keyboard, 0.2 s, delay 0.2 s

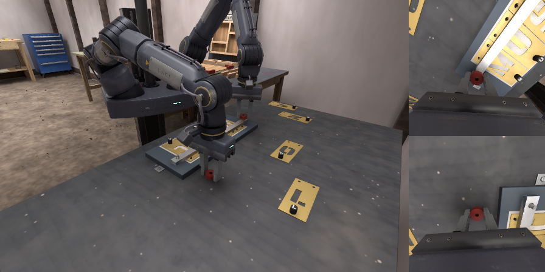R 19 356 438, 0 100 0, -79 0 61, 30. L 157 320 752, 0 100 1, -98 0 20, 29. Base. Camera 372, 0 48 88, 100 0 0

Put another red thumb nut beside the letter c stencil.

R> a1 r10 x30 L> x28
